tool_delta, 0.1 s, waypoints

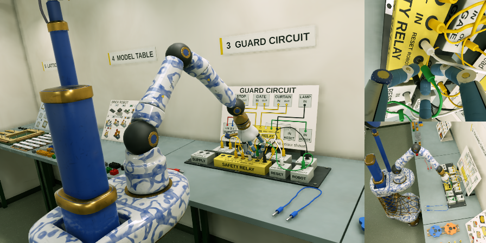R 275 486 1283, 33 90 27, 70 -43 57, 21, tips 0 -19 147, 16 9 146, -16 10 146. Base. Camera 1322, -3 24 97, 99 12 0

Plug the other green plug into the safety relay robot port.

R500501500502500500501t500500500i501501501m499500500 B500500500
